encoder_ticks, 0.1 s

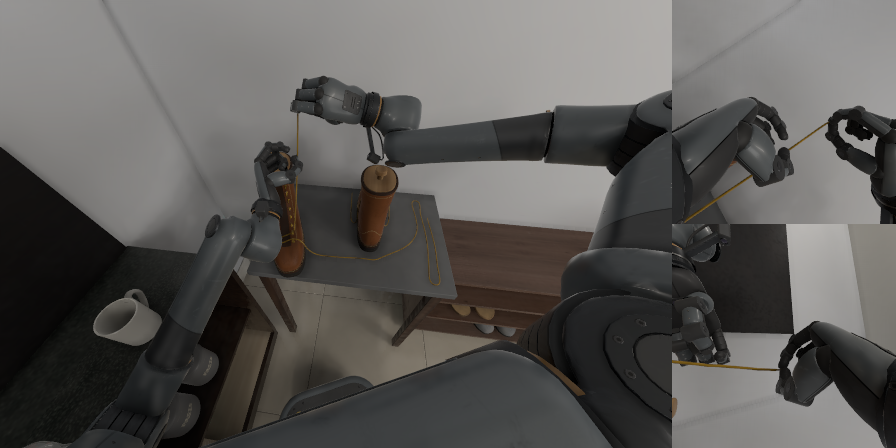R joints 87 80 -98 109 54 47 -12, 614 -72 435, 69 70 -16, -50 63 60, 0, tips 17 39 108, 24 51 110, 6 45 65, -13 42 58. L joints 16 19 -27 117 145 22 -39, 596 -48 341, 50 -84 21, -81 -54 -23, 3, tips 17 -32 108, 25 -60 109, 6 -43 75, -13 -41 67. Torso joints 635. Base. Camera 125 -21 631, 62 -17 -76, -27 -96 0
3037,2960,932,3292,2659,2584,1907,0,17,39,108,24,51,110,6,45,65,-13,42,58,2233,2259,1740,3377,3694,2304,1601,3,17,-32,108,25,-60,109,6,-43,75,-13,-41,67,635,0,0,2048

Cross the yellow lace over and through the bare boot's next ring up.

3037,2960,932,3293,2659,2583,1907,0,18,44,106,24,46,107,6,45,65,-13,42,58,2258,2239,1733,3351,3685,2311,1600,3,17,-32,108,25,-60,109,6,-44,75,-13,-41,66,635,0,0,2048
